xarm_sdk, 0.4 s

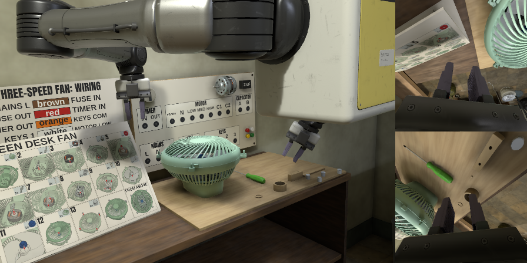R 338 -302 113, 38 33 -86, -73 -46 -50, 28. L 560 139 295, 1 0 -100, -53 -85 -1, 28. Base. Camera -314 591 431, 77 -60 -20, -62 -78 -6
right.set_servo_cartesian([338.0, -301.9, 113.4, -149.7, 3.9, -55.8])
right.set_gripper_position(256)
left.set_servo_cartesian([559.7, 139.1, 294.9, -179.6, -0.2, -32.1])
left.set_gripper_position(256)
base.move(0.0, 0.0, 0.0)

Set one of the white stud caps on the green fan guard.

right.set_servo_cartesian([323.6, -346.4, 89.1, -167.6, -5.3, -25.5])
left.set_servo_cartesian([541.9, 162.7, 293.8, -179.9, -0.2, -34.0])
